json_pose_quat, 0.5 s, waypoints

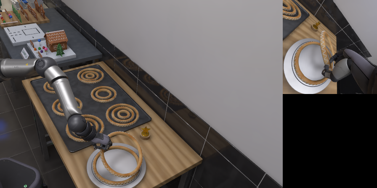R 31 -736 132, 0 0 -100, 50 -86 0, 4, tips 17 28 92, 15 51 91, 5 38 53, -9 36 47. Base. Camera -652 -1095 1022, 77 23 -60, 35 -93 9
{"arm": {"position": [0.031, -0.736, 0.132], "rotation": [0.000, -0.965, -0.261, 0.001], "gripper": 0.004, "thumb": [0.017, 0.028, 0.092], "index": [0.015, 0.051, 0.091], "middle": [0.005, 0.038, 0.053], "ring": [-0.009, 0.036, 0.047]}, "base": [0.000, 0.000, 0.000]}

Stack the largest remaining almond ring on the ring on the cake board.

{"arm": {"position": [0.018, -0.715, 0.067], "rotation": [0.001, -0.966, -0.260, 0.000], "gripper": 0.000, "thumb": [0.017, 0.043, 0.083], "index": [0.018, 0.038, 0.082], "middle": [0.005, 0.037, 0.053]}}
